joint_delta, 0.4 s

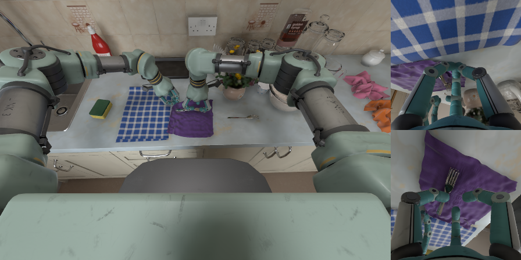R joints 82 12 -95 84 112 -98 -69, 517 -9 957, 1 0 -100, -99 14 -1, 28, tips 0 -22 132, 19 11 133, -19 11 133. L joints 86 29 -111 79 -90 57 50, 581 103 934, 7 -37 -92, 93 36 -8, 0, tips 0 5 148, 7 -4 147, -6 -2 148. Torso joints 468. Base. Head 0 60. Camera 95 1 1486, 50 0 -87, 0 -100 0

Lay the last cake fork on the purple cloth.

R525573467595505527705501t500500500i500501500m500500500 L500500500500500500500557t500465472i460524459m542523454 B500500500
